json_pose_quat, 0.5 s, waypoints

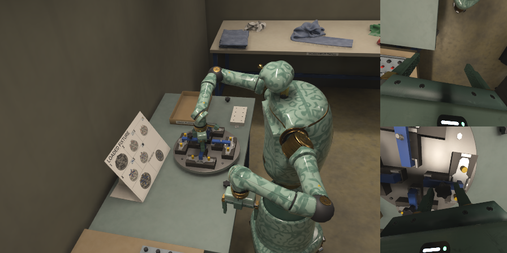R 476 -82 949, 1 0 -100, -9 100 0, 48. L 341 451 1045, 0 0 -100, -94 34 0, 110. Base. Camera 453 1275 2126, 4 -79 -61, -100 1 -9
{"right": {"position": [0.476, -0.082, 0.949], "rotation": [0.004, -0.047, 0.999, -0.001], "gripper": 0.048}, "left": {"position": [0.341, 0.451, 1.045], "rotation": [0.002, -0.573, 0.820, 0.000], "gripper": 0.110}, "base": [0.000, 0.000, 0.000]}

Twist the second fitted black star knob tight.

{"right": {"rotation": [0.003, -0.044, 0.999, -0.002], "gripper": 0.000}}
